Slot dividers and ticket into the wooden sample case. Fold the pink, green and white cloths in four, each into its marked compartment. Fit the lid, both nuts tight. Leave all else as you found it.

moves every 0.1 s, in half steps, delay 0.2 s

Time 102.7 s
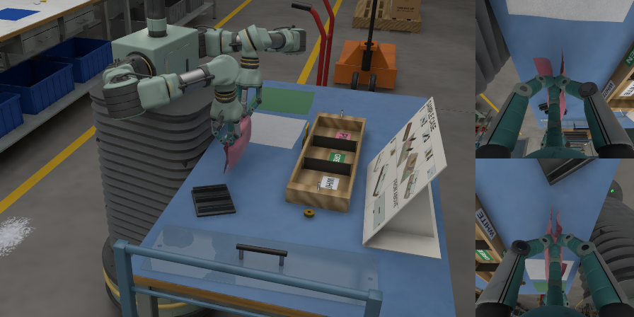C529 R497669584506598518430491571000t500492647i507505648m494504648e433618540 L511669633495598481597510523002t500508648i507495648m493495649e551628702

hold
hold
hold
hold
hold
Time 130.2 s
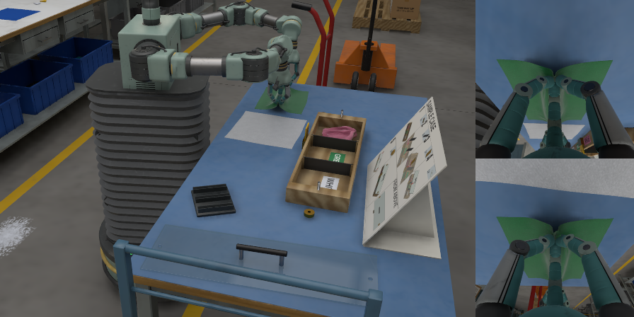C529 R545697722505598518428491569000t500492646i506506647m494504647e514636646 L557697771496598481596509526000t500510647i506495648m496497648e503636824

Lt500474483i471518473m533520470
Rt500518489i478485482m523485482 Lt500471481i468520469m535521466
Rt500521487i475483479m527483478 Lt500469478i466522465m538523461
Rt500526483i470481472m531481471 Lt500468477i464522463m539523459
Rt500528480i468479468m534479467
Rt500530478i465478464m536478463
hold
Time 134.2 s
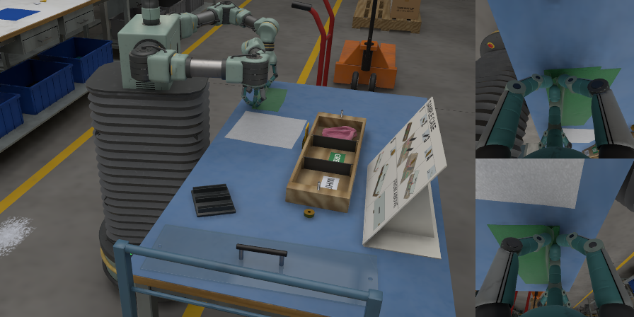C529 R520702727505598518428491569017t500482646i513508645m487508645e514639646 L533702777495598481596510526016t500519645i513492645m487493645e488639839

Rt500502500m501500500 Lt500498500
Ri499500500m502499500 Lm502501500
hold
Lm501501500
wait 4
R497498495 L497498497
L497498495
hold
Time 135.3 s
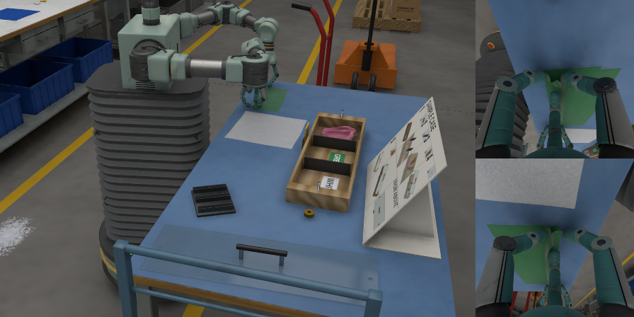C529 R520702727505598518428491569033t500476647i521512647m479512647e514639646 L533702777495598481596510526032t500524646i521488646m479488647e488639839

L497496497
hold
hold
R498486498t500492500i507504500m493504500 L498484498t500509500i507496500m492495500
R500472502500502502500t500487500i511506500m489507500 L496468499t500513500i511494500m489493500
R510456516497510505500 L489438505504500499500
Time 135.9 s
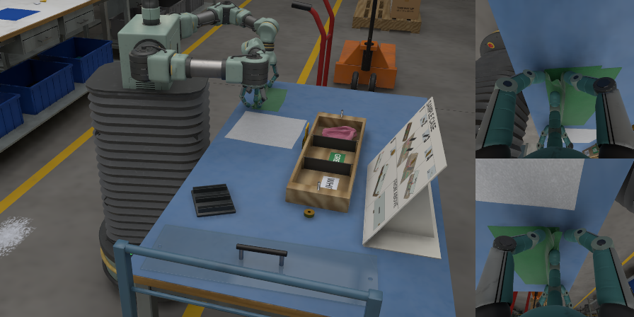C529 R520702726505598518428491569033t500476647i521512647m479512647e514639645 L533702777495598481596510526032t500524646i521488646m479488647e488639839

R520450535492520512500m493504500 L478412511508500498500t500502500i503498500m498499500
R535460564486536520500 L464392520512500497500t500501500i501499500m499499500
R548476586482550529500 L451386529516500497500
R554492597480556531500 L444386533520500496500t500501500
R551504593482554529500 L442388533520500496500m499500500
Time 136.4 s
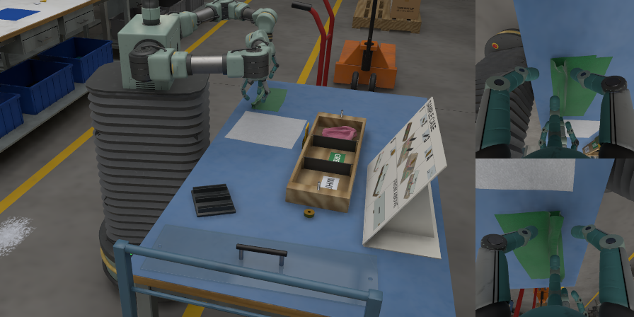C529 R523695731501599514436490576058t500463647i532518647m468518647e514634653 L531690779496599485596508527053t500534646i530483646m470483647e486633840

R543514576485546524500 L445400529520500496500
R530526551491532516500 L454418522516500497500
R516534527496520509500 L467442516512500499500
R506538511
R502532502 L492484502
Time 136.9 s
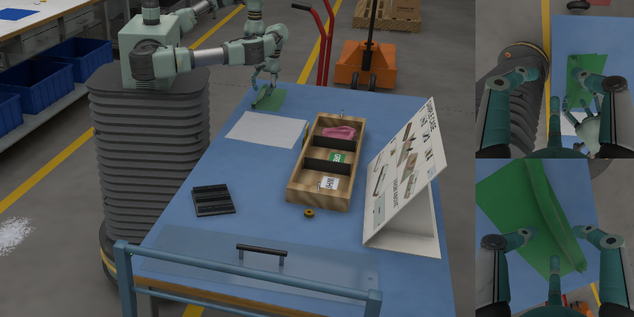C529 R533697749484599504468491594058t500463647i532518647m468519647e512635682 L520669786500600497596501527055t500536646i530483646m469482647e480622843

R500522498
R498512498500500498500
R498504498 L498498498
hold
hold
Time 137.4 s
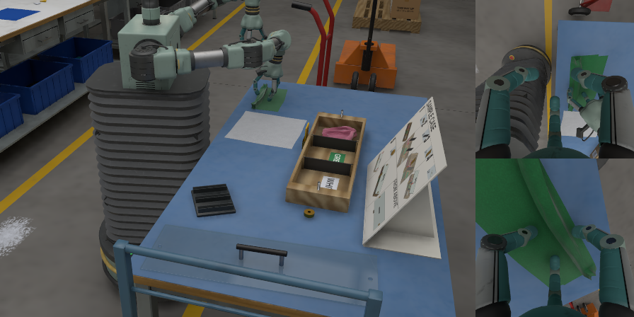C529 R534703750483598504472491596058t500463646i532518647m468519646e511639685 L518665787500600500596500527055t500536646i530483646m469482647e479620843

hold
hold
R499506496t500505500i495497500m503497500
R499508496
R501508496m503497500
Rt500504501i495497500m503498501
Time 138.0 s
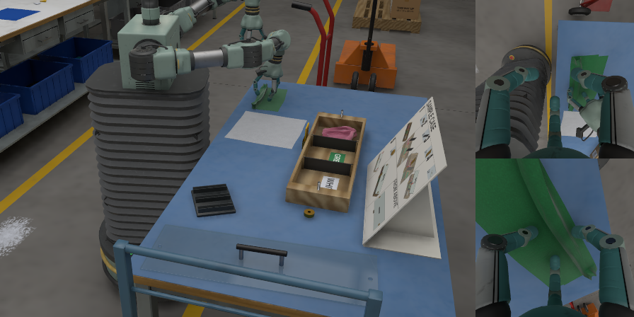C529 R534703750484599504472491596055t500465646i530517647m470518646e511639685 L518665787500600500596500527055t500536646i530483646m469482647e479620843

R502508498t500504501i495497500m503498501
R502508498t500504501m503498501
R502508498t500505500i495497500m503497500
R502508498t500505500i495497500m503496500
Rt500504500m503496500
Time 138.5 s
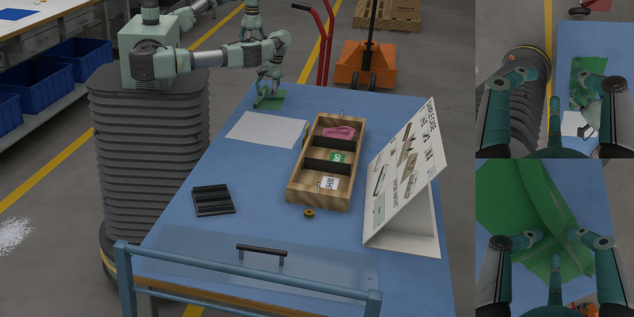C529 R535703750484599504472492596041t500472646i523513647m475516646e511639686 L518665787500600500596500527055t500536646i530483646m469482647e479620843

R501508496t500504501i495497500
Rt500503501i495497500m502497501
R501506496t500503501i495497500m502497501
R502508498t500503501i495497500m502497501
R502508498t500504501i495497500m502497501
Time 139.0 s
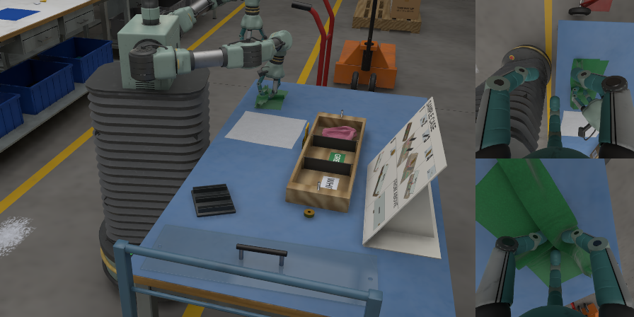C529 R536703750483599504472492596026t500480646i517509647m480513646e511639686 L518665787500600500596500527055t500536646i530483646m469482647e479620843

R502508498t500503501i495497500m502497501
R502508498t500504500i494497499m502497500
R502508498t500504500i494497499m503496500
R501508496t500504500i494497499m503496500
R501508496t500503501i495497500
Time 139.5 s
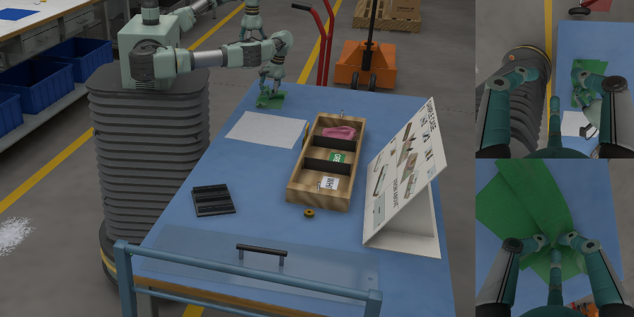C529 R537703750483599504472491596012t500487646i509506647m486510646e511639687 L518665787500600500596500527055t500536646i530483646m469482647e479620843

R501508496t500503501i495497500m502497501
Rt500498501i494496499m502496501
Ri498498498m503496500
Rm502497500
Rt500512494i483489488m513490491
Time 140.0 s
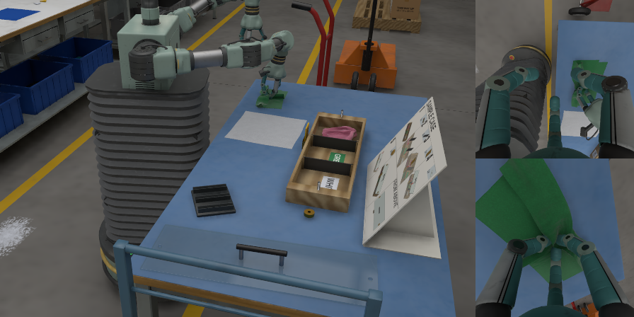C529 R537703750483598504472491596007t500488647i507505649m489509647e511639687 L518665787500600500596500527055t500536646i530483646m469482647e479620843

Rt500523486i470482475m525483479
R499506496t500531479i462477462m533479468
R497500497
R499490496t500529480m532481471
R499478496
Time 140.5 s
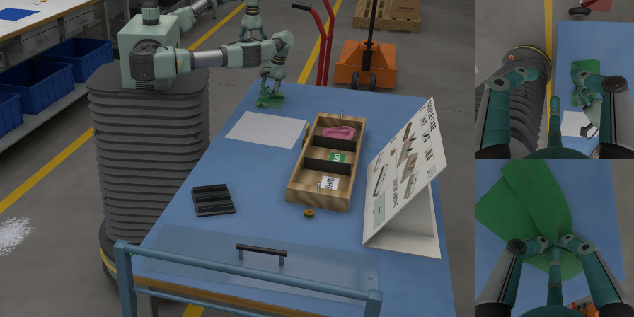C529 R537703750483598504472491595002t500491645i506505647m492506645e511639687 L518665787500600500596500527055t500536646i530483646m469482647e479620843

R499464496i463477463
R495452497
R495448497
R496460499
R498478498
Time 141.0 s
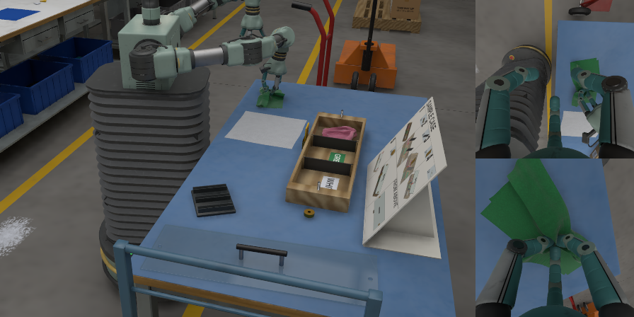C529 R537697749483598504472491595002t500491645i505505647m492506645e511635686 L518665787500600500596500527055t500536646i530483646m469482647e479620843

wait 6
R495498497
hold
hold
R497496497
hold
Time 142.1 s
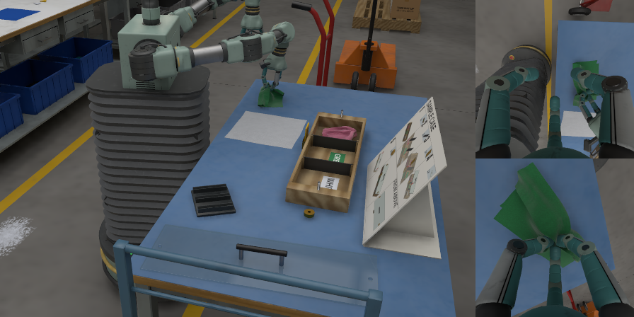C529 R537695749483598504472491595002t500491645i505505647m492506645e510633686 L518665787500600500596500527055t500536646i530483646m469482647e479620843

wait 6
R495486497
R495472497
R497448497
R498430498
R498412498
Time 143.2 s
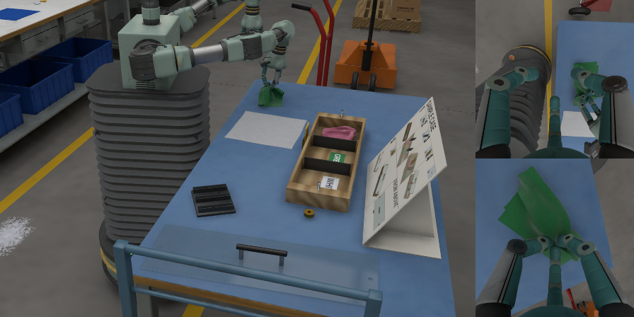C529 R537692749483598504472491595002t500491645i505505647m492506645e510632686 L518665787500600500596500527055t500536646i530483646m469482647e479620843

R495406497
R495410485500492500500
R493424469498482500500
R490448437498464500500
R485470411496446501500
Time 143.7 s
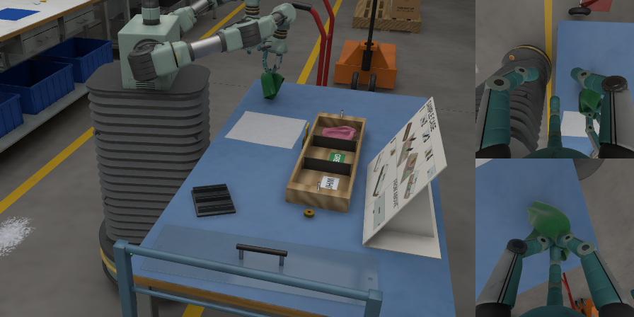C529 R537675748483599504470491595002t500491645i505505647m492506645e509621687 L518665787500600500596500527055t500536646i530483646m469482647e479620843

R481490387496432501500
R479500376494424499500
R477504370494422499500e507480392
R477504370494420499500m531481471e501480393
R477506370494420499500e497484392
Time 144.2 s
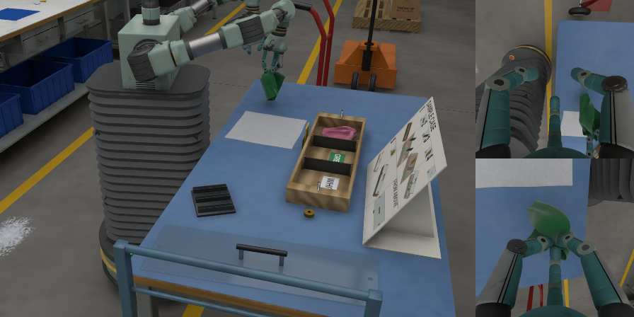C529 R535671729484599494434494575002t500491645i506504647m492506645e510613672 L518665787500600500596500527055t500536646i530483646m469482647e479620843

R477506370495420497500e488478392
R477504370495420497500e482476389
R477504370495420497500
R478504374495422497500
R480504382497428497500
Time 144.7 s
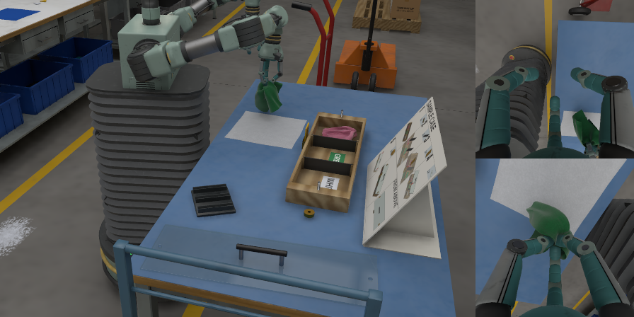C529 R531672701493598484404498527001t500491645i506504647m492505644e509609648 L518665787500600500596500527055t500536646i530483646m469482647e478620843

R483504403497442497500
R486502429498458498500
R491500461498474500500
R496498482
hold
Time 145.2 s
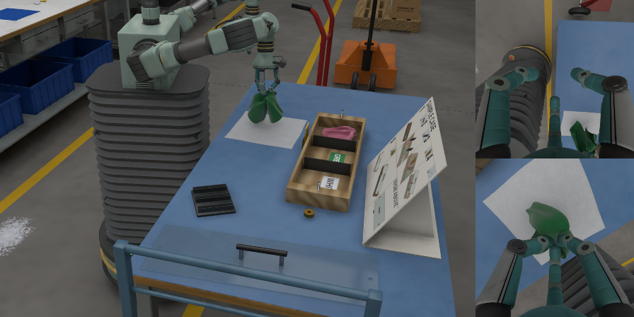C529 R528674681503598481401500483001t500491645i506504647m492505644e502605628 L518665787500600500596500527055t500536646i530483646m469482647e478620843

hold
hold
hold
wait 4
B501497500
B502487500
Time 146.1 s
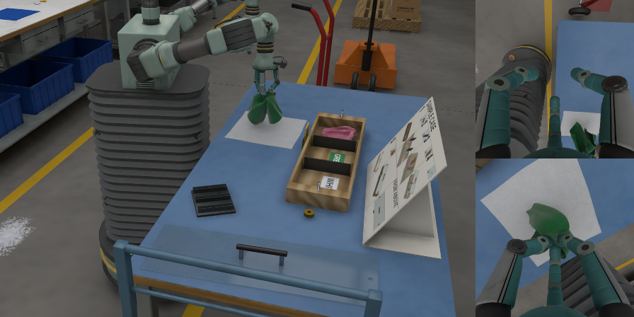C529 R528673680503598480402499480001t500491645i506504647m492505644e501605626 L518665787500600500596500527055t500536646i530483646m469482647e478620843

B505473501
B507459501
B509448501
B510441501
B511438501
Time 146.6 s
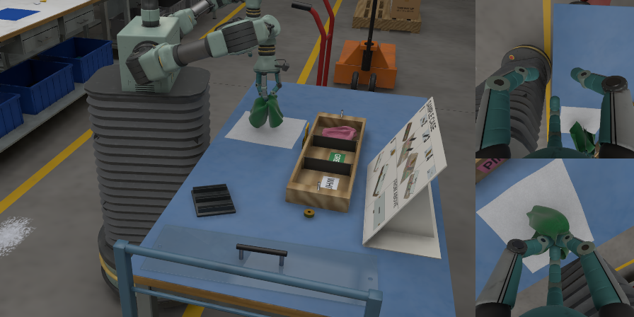C529 R529673668503598480402499480001t500491645i506504647m492505644e502605616 L519665775500600500596500528055t500536646i530483646m469482647e480620833

B511438501
R497496507500500498500 B511442501
R497496503 B509450501
B507461501
B504474501
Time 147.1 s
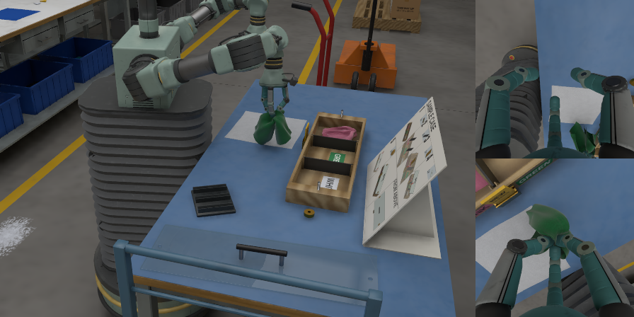C529 R533674636504598481402500479001t500491645i506504647m492505644e506605585 L522665743500600500596500528055t500536646i530483646m469482647e482620802

B502488500
hold
hold
hold
hold
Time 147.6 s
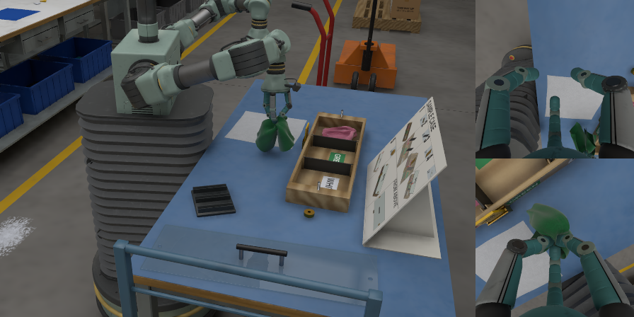C529 R533673628504598480402500479001t500491645i506504647m492505644e507604573 L523665735500600500596500528055t500536646i530483646m469482647e483620791

hold
hold
hold
hold
hold
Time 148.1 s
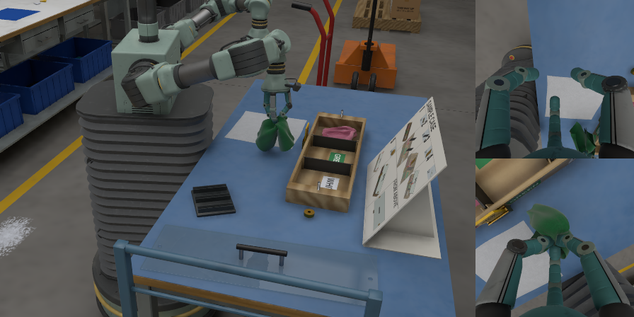C529 R534674627504598481402500479001t500491645i506504647m492505644e507605573 L523665734500600500596500528055t500536646i530483646m469482647e483620790

hold
hold
R508502492
R520508489
R542516485500500498500
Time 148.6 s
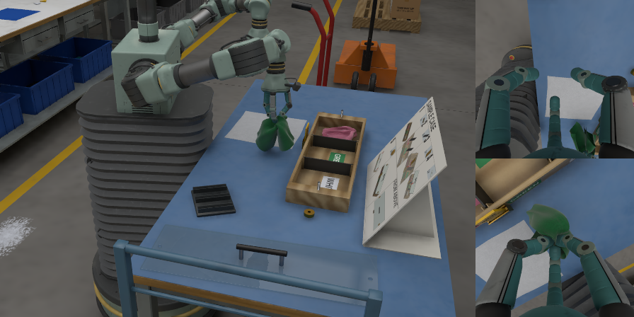C529 R534673627504598480402500479001t500491645i506504647m492505644e507605573 L523665735500600500596500528055t500536646i530483646m469482647e483620790

R559524479
R574528475499500496500
R582532472
R586528471499500496500
R584524471499500494500
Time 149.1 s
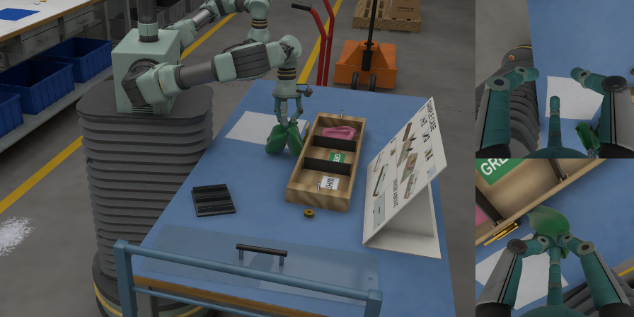C529 R544678624505598480402501480001t500491645i506504647m492505644e509607574 L523665735500600500596500528055t500536646i530483646m469482647e483620790

R582516472
R582512472498498492500
R580512472
R576514473498500492500
R570518474498500492500
